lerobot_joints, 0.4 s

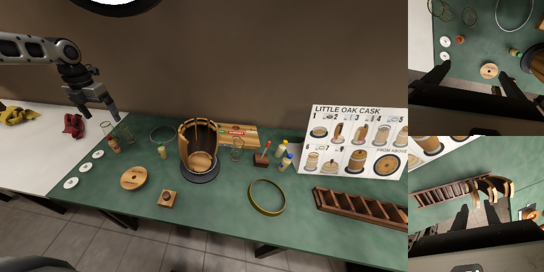R joints 122 83 -120 73 -99 92 -5, 375 -633 253, -2 -22 -98, -10 -97 22, 36. L joints -48 123 31 78 117 -75 7, 470 450 253, 0 0 -100, 0 -100 0, 110. Torso joints 469. Base. Camera 121 13 547, 72 12 -69, 16 -99 0
{"right_j1.pos": 122.0, "right_j2.pos": 83.0, "right_j3.pos": -120.2, "right_j4.pos": 73.3, "right_j5.pos": -99.5, "right_j6.pos": 91.5, "right_j7.pos": -4.9, "right_grip.pos": 33, "left_j1.pos": -47.6, "left_j2.pos": 123.5, "left_j3.pos": 31.2, "left_j4.pos": 78.3, "left_j5.pos": 116.6, "left_j6.pos": -75.0, "left_j7.pos": 6.6, "left_grip.pos": 100, "t1.pos": 469.2, "forward.pos": 0.0, "left.pos": 0.0, "turn_left.pos": 0.0}

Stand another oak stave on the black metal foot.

{"right_j1.pos": 119.2, "right_j2.pos": 82.9, "right_j3.pos": -120.9, "right_j4.pos": 72.3, "right_j5.pos": -98.5, "right_j6.pos": 88.2, "right_j7.pos": -4.9, "right_grip.pos": 33, "left_j1.pos": -47.6, "left_j2.pos": 123.5, "left_j3.pos": 31.2, "left_j4.pos": 78.3, "left_j5.pos": 116.6, "left_j6.pos": -75.1, "left_j7.pos": 6.7, "left_grip.pos": 100, "t1.pos": 469.2, "forward.pos": 0.0, "left.pos": 0.1, "turn_left.pos": 0.0}
